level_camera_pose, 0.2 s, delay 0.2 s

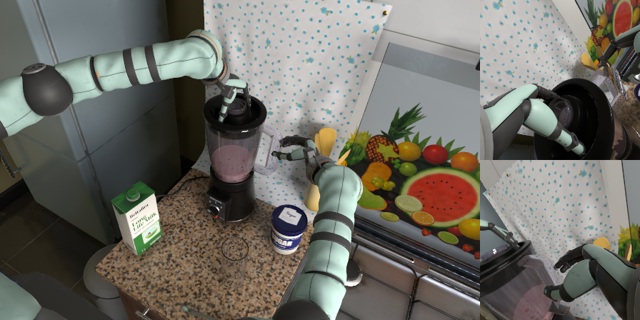R 126 563 635, -81 37 46, 50 0 87, 36, tips 13 16 104, 18 64 105, 3 66 105. L 12 505 699, 1 100 0, -66 0 -75, 81, tips 13 8 104, 18 -87 105, 3 -86 105. Camera 870, 3 69 72, 100 -5 0
R531641409419537546550500587036t500500500i500500500m500500500 L503626425501600500434500425081t500500500i500500500m500500500

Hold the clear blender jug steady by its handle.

R530641409419537546550500587041t500496500i500502500m500501500 L503628425500600500434500425081
